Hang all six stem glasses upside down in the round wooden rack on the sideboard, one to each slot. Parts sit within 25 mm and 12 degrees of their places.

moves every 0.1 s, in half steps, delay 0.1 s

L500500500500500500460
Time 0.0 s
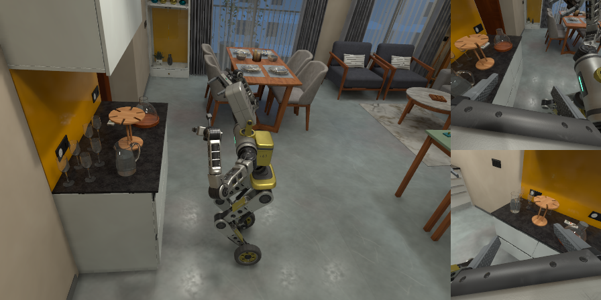C534 R496695727422537450439465571110e575736765 L488705600475546585596522516110e513743522

L497502488500498500460
L493504467500494497460
L487504442499486494462
L482506425500476493500
L479508416499470492500
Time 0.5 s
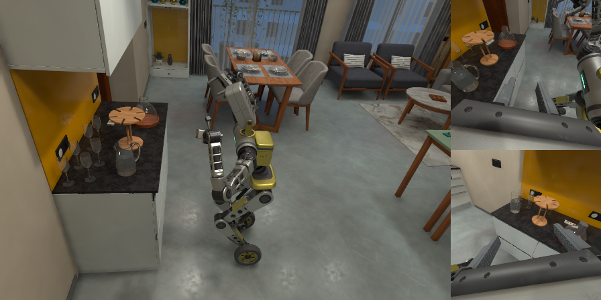C534 R496695727422537450438465571110e575736765 L485706589468547582595519526043e520745518

L478508410499466492500
L476508406500464490500
L477508402499464489500
L477508402499464489500
L477508402499464489500
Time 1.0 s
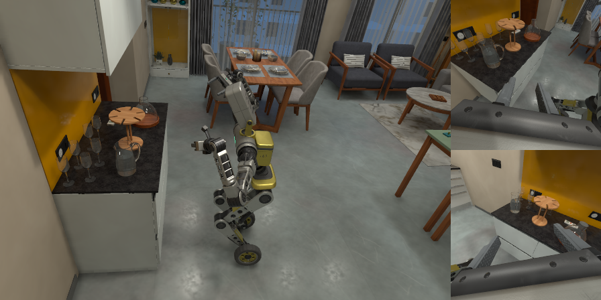C534 R496695727422537450439465571110e575736765 L479708564448551569583511555043e538743511

L478510400499464492500
L480508401499464492500
L482508403497464490500
L483510401499464489500e530486498
L484512399500464490500e534480496
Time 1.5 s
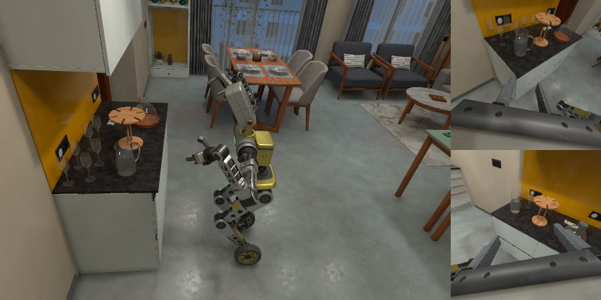C534 R496695727422537450439465571110e575736765 L475710538434557549561505579043e550739510

L485512398499464492500e538476499
L487510399499464492500e530478500
L486512401499464492500e520478503
L485512408500466493500e519474505
L487510415499470494500e519470505
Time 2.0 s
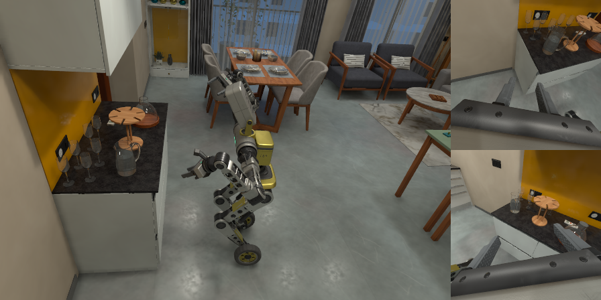C534 R496695727422537450439465571110e575736765 L471713511426562526533500594043e557733510

L491510430499476494500
L493506444500486497500
L496502466500494500500
L498502486
hold
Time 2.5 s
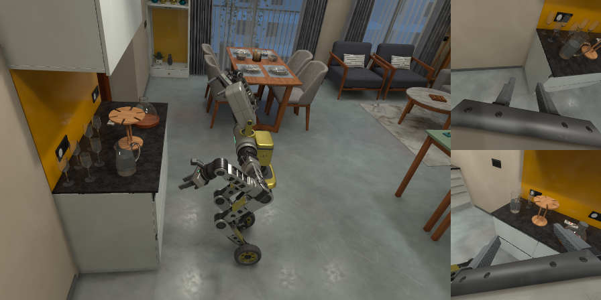C534 R496695727422537450439465571110e575736765 L470715499425564517522500597043e560728511

hold
hold
B502500497
B508500489
B516500477
L496502502 B523499465
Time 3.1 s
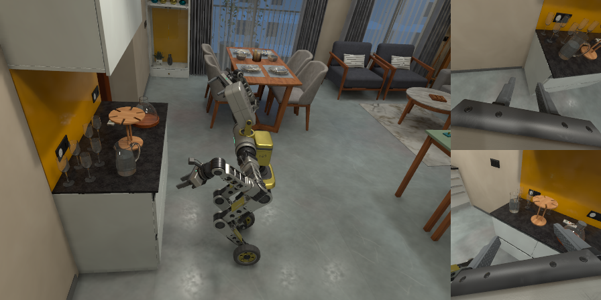C534 R496695729420537453441465573110e576736765 L462714502426564520525500597043e552728511

R499500502 L496502502 B530499454
L498500503 B537498445
L496500502 B543498437
R499502502 B547497430
B550496425
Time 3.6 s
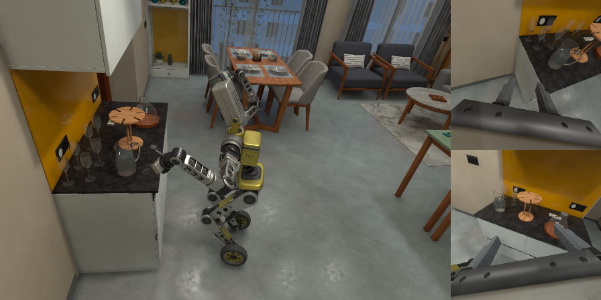C534 R496695743412537470457465583110e582736761 L415715528432564535545500589043e506727517

B552496422
B552496421
L499500502 B552496421
B551496423
B549497427
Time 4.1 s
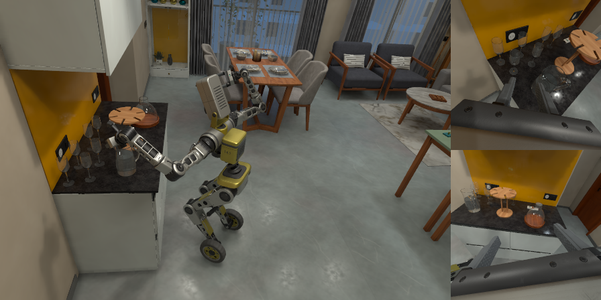C534 R501695762407537497483465592110e588736754 L361715579445564553569500572043e445727543

B545497433
L501498498 B540498440
L501498498 B534498448
L502498497 B527499458
B520499469
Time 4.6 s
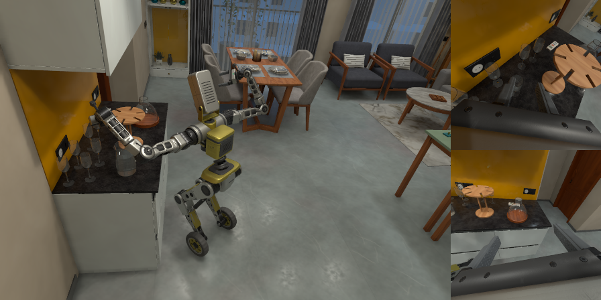C534 R508695774409537517503465594110e591736748 L332715625457564563583500556043e407727572

R500500497 L502500497 B513500481
R498500499 L501500496
B501500503
B499500511
B500500519
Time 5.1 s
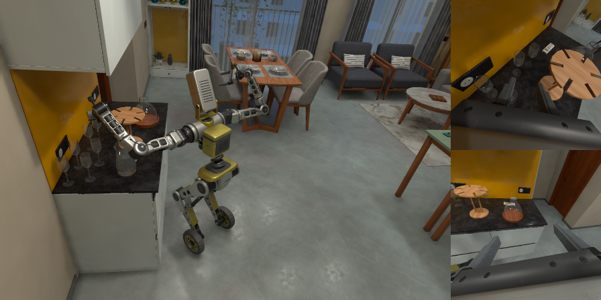C534 R508695776409537519505465594110e591736748 L330715630458564564584500554043e403728576

B500500526
R497500500 L500500497 B500500534
B500500541
L500500497500498500500 B501500548
B501500555
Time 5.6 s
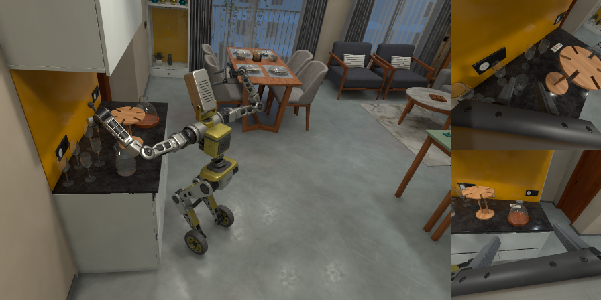C534 R492695776407537506493465593110e579736760 L336715608450564558575500566043e415728564

B500500561
L503500500 B500500566
B500500570
R498500499 L500500500 B500500574
B500500578
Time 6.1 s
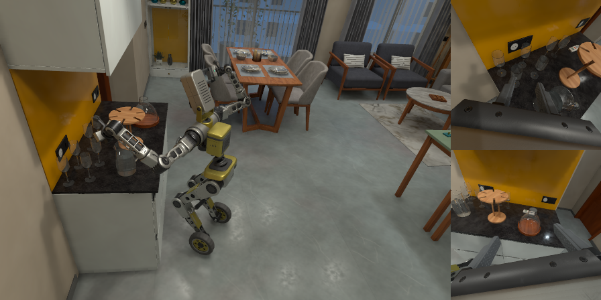C534 R465695772409537483470465589110e553736777 L355715570437564544557500582043e443729547

L501500498 B500500581
B500500583
B500500585
B500500585
B500500585
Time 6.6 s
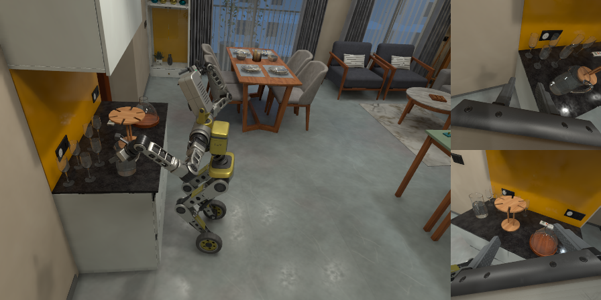C534 R434695757418537456444465575110e515736789 L391715531426564522529500596043e481729536

B500500584
B500500582
B500500579
B500500577
B500500573
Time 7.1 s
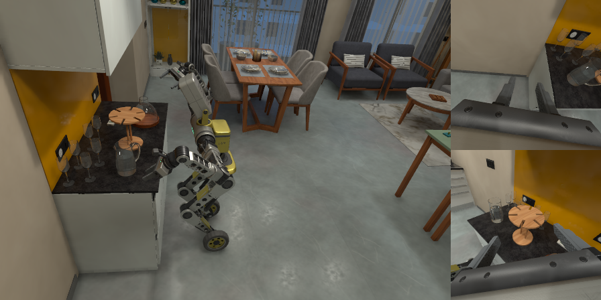C534 R409695734435537434424465555110e478736789 L436715506423564499499500600043e520729538

B500500569
B500500563
B500500558
B500500551
L497500500 B500500545
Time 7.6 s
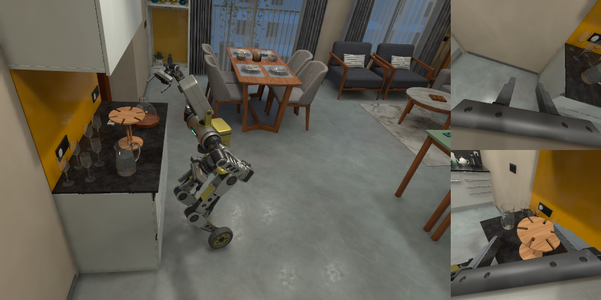C534 R396695712452537421414465536110e450736782 L474715496425564482476500597043e549729546

B500500538
R500500503 B500500531
B500500523
B500500515
L497500500 B500500507
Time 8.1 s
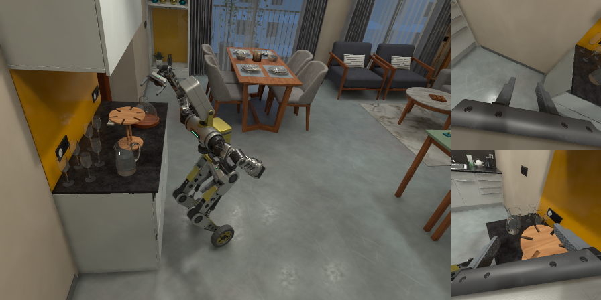C534 R392695702460537416410465527110e438736776 L491715495428564474466500594043e561728553

hold
hold
hold
hold
R481508511500500500460
R460518522501502498460
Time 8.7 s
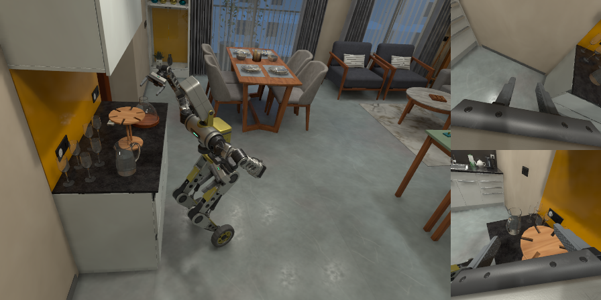C534 R391695702461537416410465527110e438737776 L491715495428564474466500594043e561728553

R439530534502506494460
R424538540502512491465
R415542548504516488500
R411546550504518485500
R411550550504520485500
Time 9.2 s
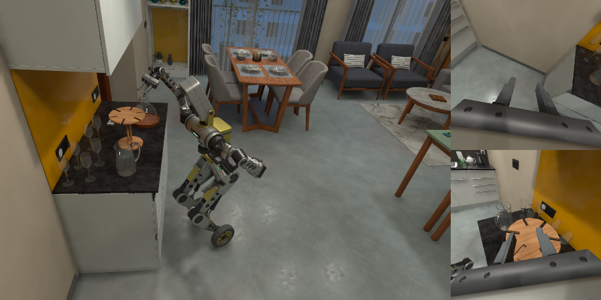C534 R372704712456542420410471534042e438736776 L491715495428564474466500594043e561728553

R413552551503520487500
R414554553503520487500
R415556551503520487500
R416560547501520488500
R419564543500520490500
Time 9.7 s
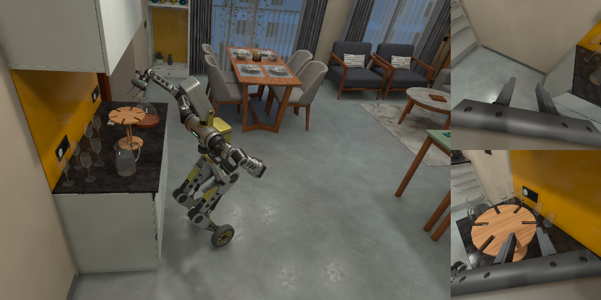C534 R349718725449549430415482549042e434734775 L491715495428564474466500594043e561728553

R421570540502520491500
R424576533503520490500
R430584522503522490500
R435590508502522491500
R445592490502520491500
